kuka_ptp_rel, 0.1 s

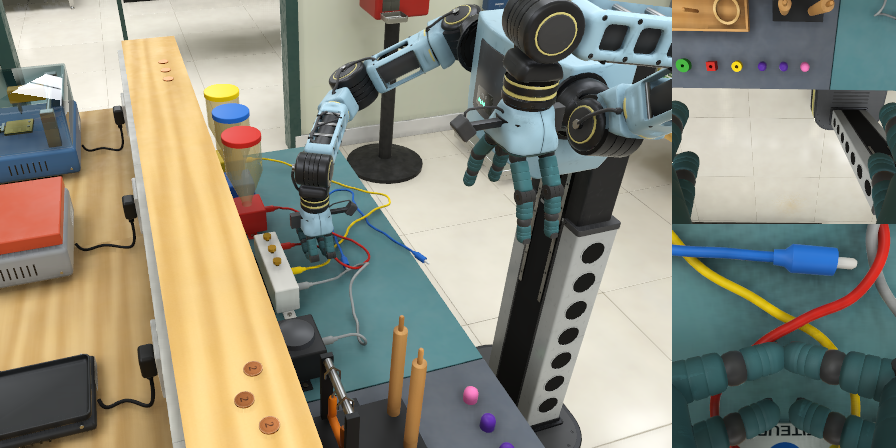R joints 58 26 -81 86 62 -82 -29, 464 -80 825, 0 0 -100, 1 100 0, 0, tips 19 -6 109, 19 6 109, -19 10 108, -19 -10 108. L joints 12 131 3 99 -47 98 -81, 360 416 1256, 0 0 -100, 0 -100 0, 112, tips 19 66 131, 19 -66 131, -19 -66 131, -19 66 131. Torso joints 744. Base. Camera 780 987 1690, -26 -78 -57, -95 32 1

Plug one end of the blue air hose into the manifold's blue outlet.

R: SET_thumb({thumb_x 0.0, thumb_y 3.7, thumb_z -1.7})
R: SET_index({index_x 0.0, index_y -5.1, index_z -3.3})
R: SET_middle({middle_x 0.0, middle_y -3.9, middle_z -3.1})
R: SET_ring({ring_x 0.0, ring_y 3.9, ring_z -3.1})
